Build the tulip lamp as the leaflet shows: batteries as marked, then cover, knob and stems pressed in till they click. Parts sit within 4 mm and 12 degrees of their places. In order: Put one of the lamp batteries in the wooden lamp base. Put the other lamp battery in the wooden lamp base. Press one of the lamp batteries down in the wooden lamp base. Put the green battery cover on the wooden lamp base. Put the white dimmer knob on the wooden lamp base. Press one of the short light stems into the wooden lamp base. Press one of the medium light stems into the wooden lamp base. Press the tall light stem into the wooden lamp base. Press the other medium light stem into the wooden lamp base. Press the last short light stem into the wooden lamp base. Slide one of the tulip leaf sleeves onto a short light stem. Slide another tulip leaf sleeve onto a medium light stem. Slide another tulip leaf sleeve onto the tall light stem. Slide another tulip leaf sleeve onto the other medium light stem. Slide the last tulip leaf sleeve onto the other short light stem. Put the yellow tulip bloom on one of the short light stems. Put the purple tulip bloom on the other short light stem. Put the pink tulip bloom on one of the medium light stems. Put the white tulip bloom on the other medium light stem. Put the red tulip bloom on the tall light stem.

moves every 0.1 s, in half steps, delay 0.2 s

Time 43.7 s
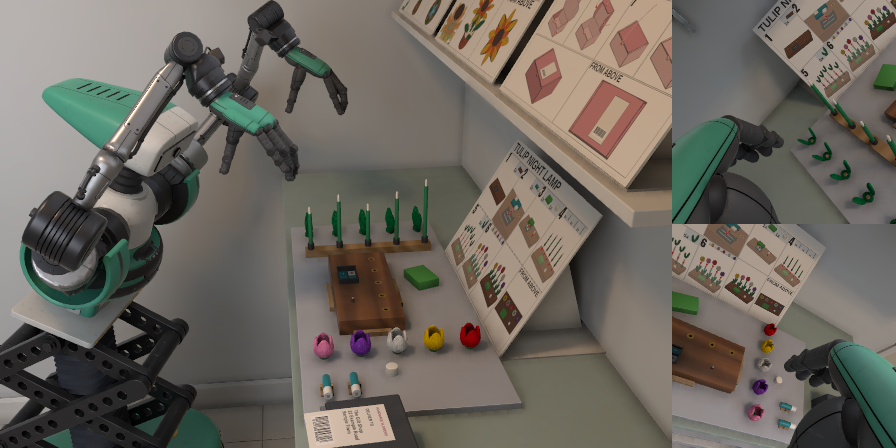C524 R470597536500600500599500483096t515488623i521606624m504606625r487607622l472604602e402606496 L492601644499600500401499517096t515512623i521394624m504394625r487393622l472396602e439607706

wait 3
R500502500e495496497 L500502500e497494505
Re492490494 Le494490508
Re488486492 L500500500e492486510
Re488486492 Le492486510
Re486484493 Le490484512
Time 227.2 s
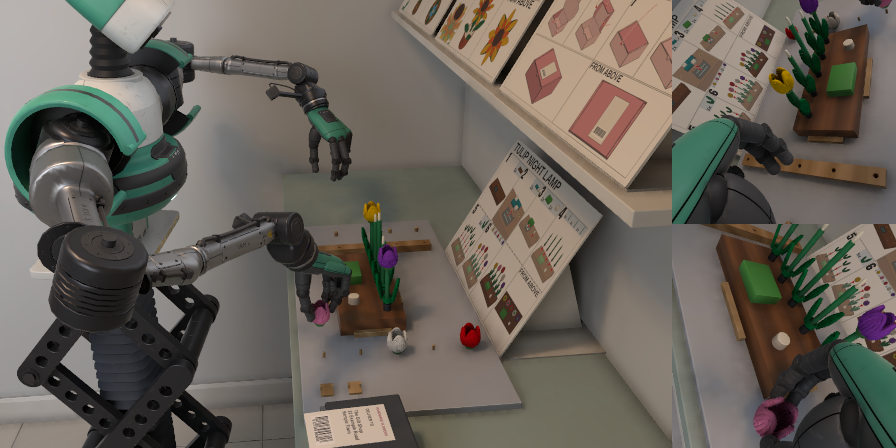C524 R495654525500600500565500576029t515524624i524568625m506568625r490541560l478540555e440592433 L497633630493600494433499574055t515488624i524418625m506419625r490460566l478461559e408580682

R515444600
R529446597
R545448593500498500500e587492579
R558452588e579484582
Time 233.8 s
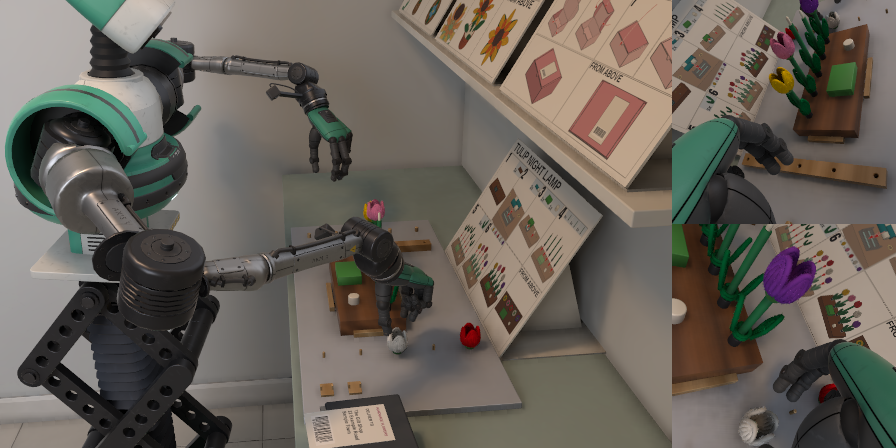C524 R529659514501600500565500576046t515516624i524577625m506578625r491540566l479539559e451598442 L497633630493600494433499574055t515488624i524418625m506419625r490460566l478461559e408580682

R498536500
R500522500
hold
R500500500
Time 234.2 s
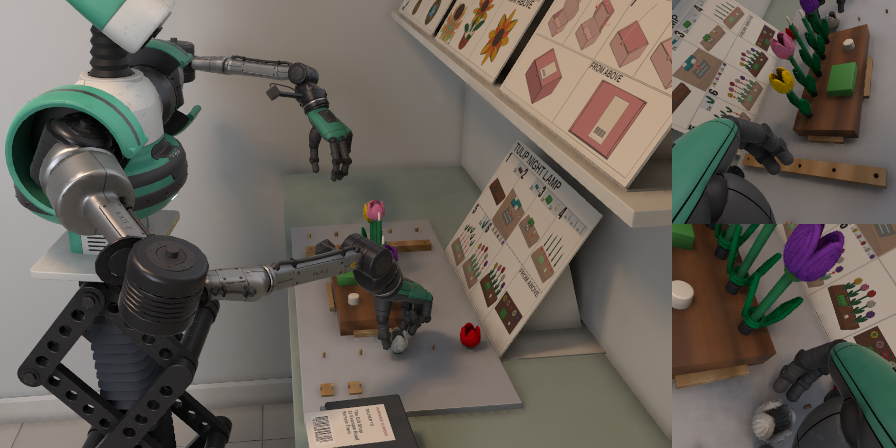C524 R528667514500600499565500576046t515516624i524577625m506578625r491540566l479539559e451601443 L497633630492600494433499574055t515488624i524418625m506419625r490460566l478461559e408580682

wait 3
Rt500503500i500497500m500497500
Rt500505500i500495500m500495500
Rt500505500i500495500m500495500
Rt500505500i500495500m500495500
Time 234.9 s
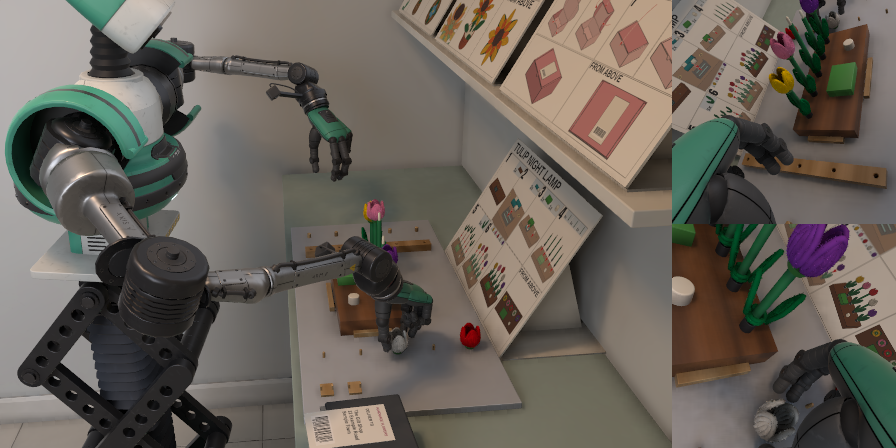C524 R528667514501600499565500576043t515518624i524576625m506576625r491540566l479539559e451601443 L497633630493600494433499574055t515488624i524418625m506419625r490460566l478461559e408580682

Rt500504500i500495500m500495500
Rt500504500i500495500m500495500
Rt500499500i500495500m500495500
Rt500499500i500497500m500499500
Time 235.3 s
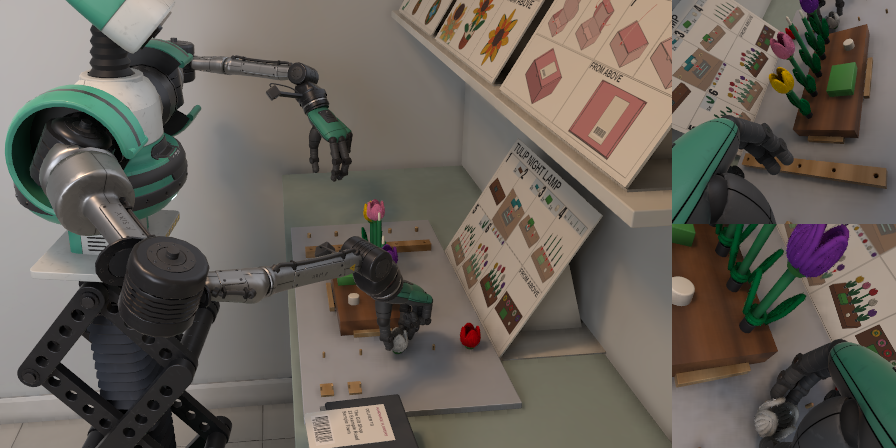C524 R528667514501600499566500576031t515523625i524569625m506569625r491540566l479539559e451601443 L497633630493600494433499574055t515488624i524418625m506419625r490460566l478461559e408580682

Rt501506499i499499499m500499499r500500499
Rt501508499m500499499r500500497l500500498
R500496500t501508499i499499500m500497499
R500478500t500506499i500497500r500500497l500500497
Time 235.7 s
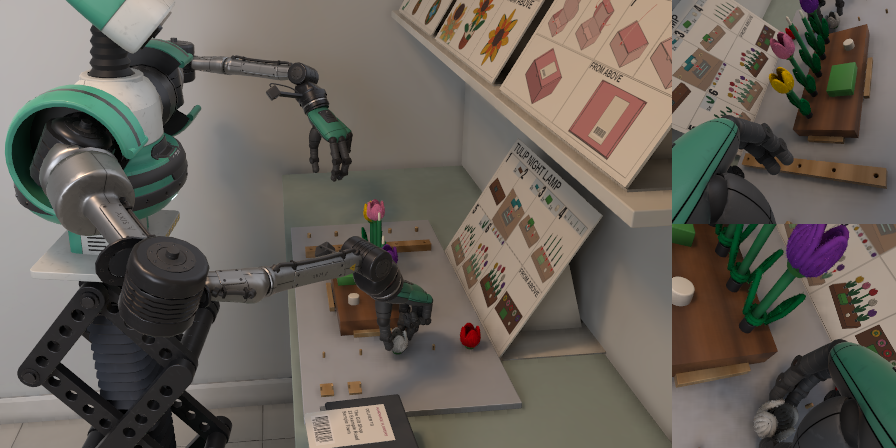C524 R529667514501600499566500576030t515523624i524567625m506568625r491540566l479539559e451601443 L497633630493600494433499574055t515488624i524418625m506419625r490460566l478461559e408580682

R500456500t500505499r499500497
R500430500l500500498e501470490
R500412500r500501498l500501498
R500394500
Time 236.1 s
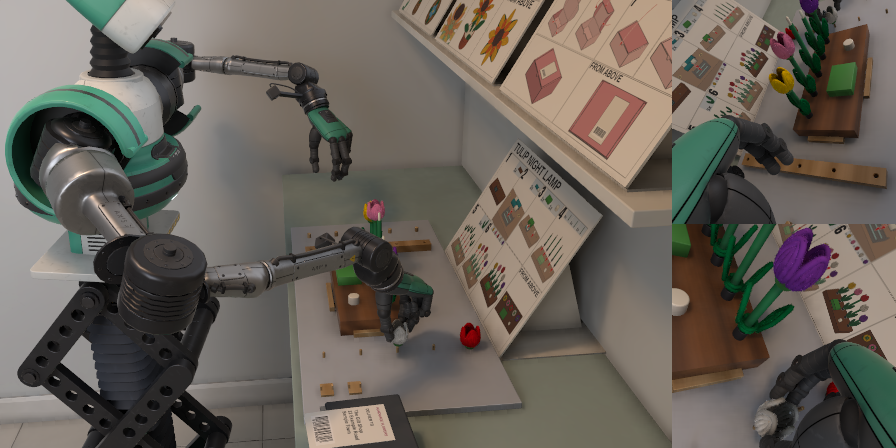C524 R528662514501600500565500576029t515524624i524568626m507568625r490540561l479540556e451600442 L497633630492600494433499574055t515488624i524418625m506419625r490460566l478461559e408580682

R500390500
R500386504
R498392516
R496414546500498502500e531472517
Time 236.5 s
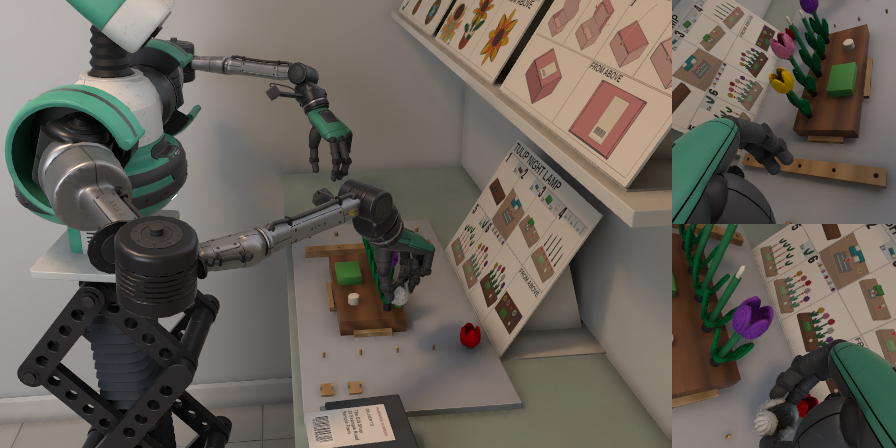C524 R529641514501600500566500575029t515524624i524567626m507568625r490541560l478541554e451593440 L497633630493600494433499574055t515488624i524418625m506419625r490460566l478461559e408580682

R492444580e545480532
R490472604e554490545
R489492611
R488502607
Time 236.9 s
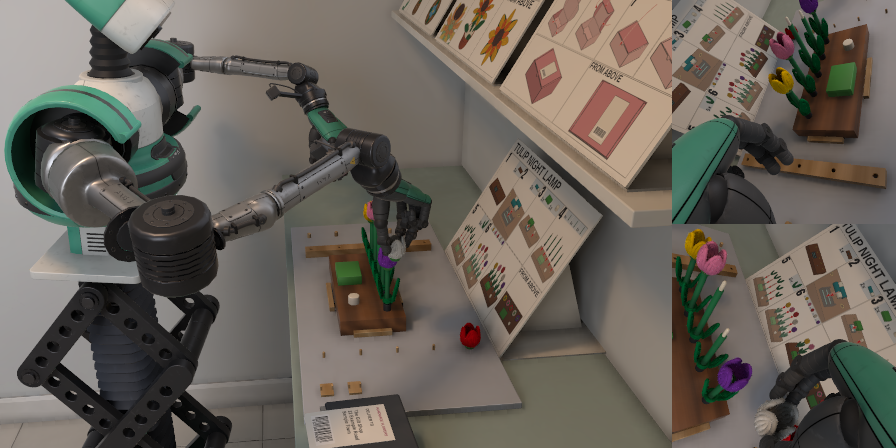C524 R527626525500600500565500576029t515524624i524567626m507567625r490541560l478541554e456588443 L497633630492600494433499574055t515488624i524418625m506419625r490460566l478461559e408580682

R489502597
R491500575
R495500552
R498500526
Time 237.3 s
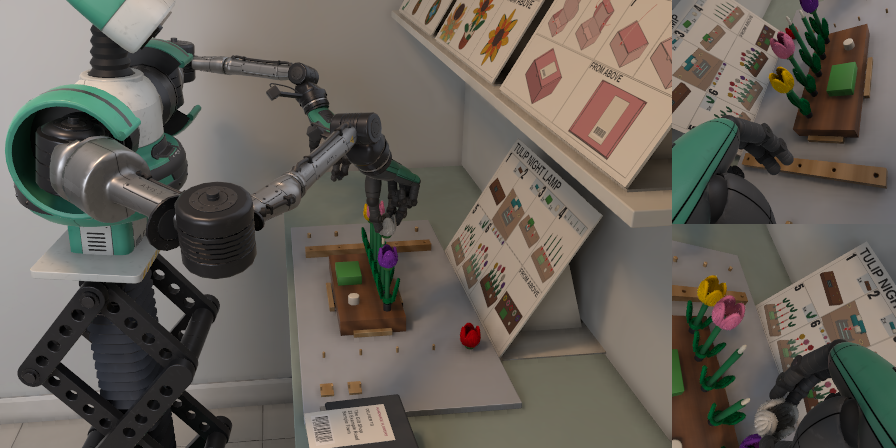C524 R525625546500600499565501576029t515524624i524567626m507567625r490541560l478541554e466588454 L497633630492600494433499574055t515488624i524418625m506419625r490460566l478461559e408580682

hold
hold
hold
R500506498506502503500
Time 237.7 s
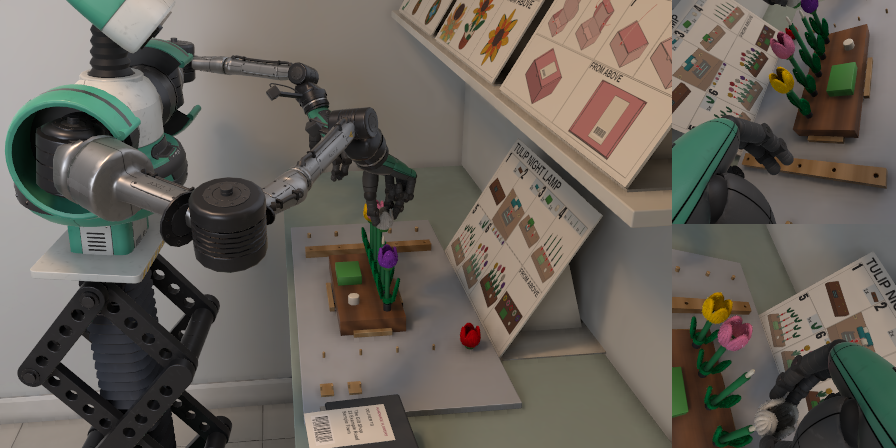C524 R525626551500600499565500576029t515524624i524567626m507567625r490541560l478541554e470588459 L497633630493600494433499574055t515488624i524418625m506419625r490460566l478461559e408580682

R500512500510504503500
R500520498508504503500
R498522500
R500524498
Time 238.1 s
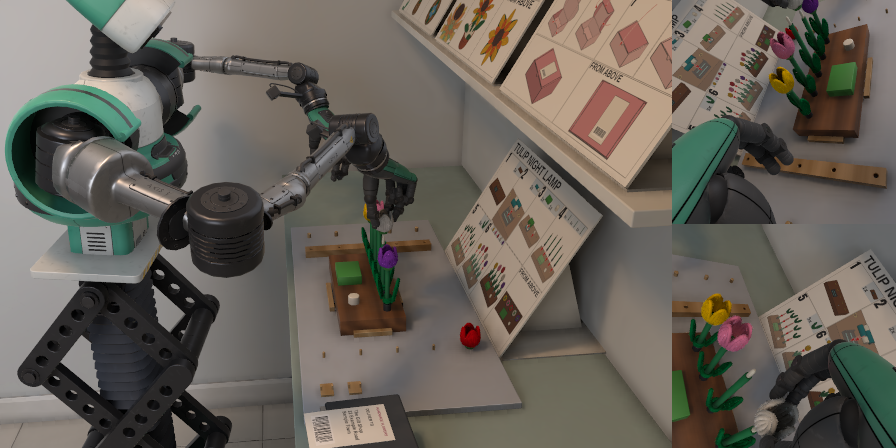C524 R525627551499600504566498575029t515524624i524567626m507567625r490541560l478541554e469590458 L497633630493600494433499574055t515488624i524418625m506419625r490460566l478461559e408580682

R500522500e500502500
R500514500
hold
hold
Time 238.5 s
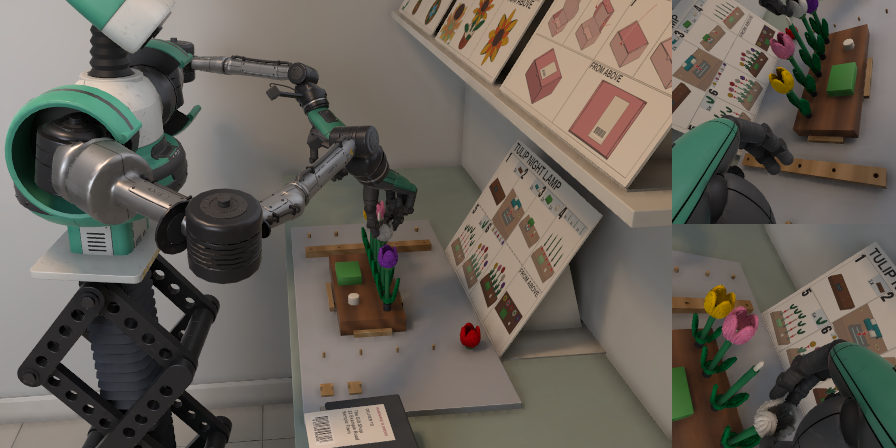C524 R525632551498600504567498575029t515523624i524567626m507567625r490541560l478541554e468592458 L497633630492600494433499574055t515488624i524418625m506419625r490460566l478461559e408580682

hold
R500500500
Rt500503500i500499500m500499500
Rt500499500i500499500m500499500
Ri500501500m500501500
Rt500499500i500502500m500502500
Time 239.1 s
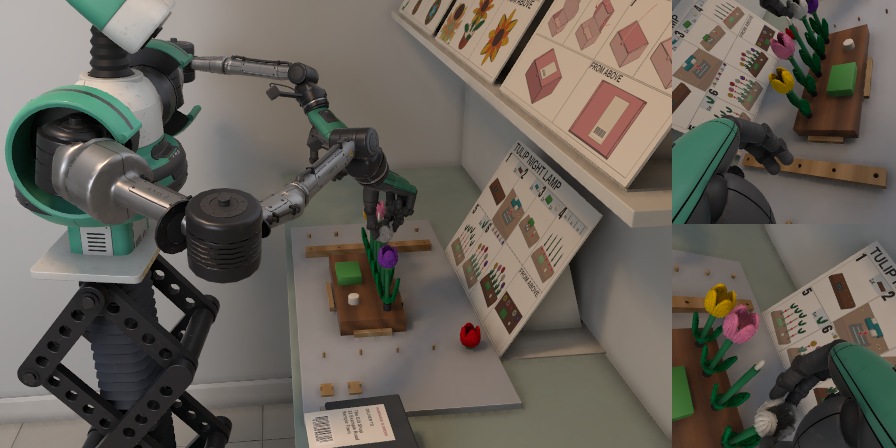C524 R525632551498600504567498575029t515523625i524567626m507568625r490541560l478541554e468591457 L497633630493600494433499574055t515488624i524418625m506419625r490460566l478461559e408580682

Rt500498500i500503500m500503500
Rt500497500i500503500m500503500
Rt500493500i500509500m500508500r500500502l500500502
Rt500495500
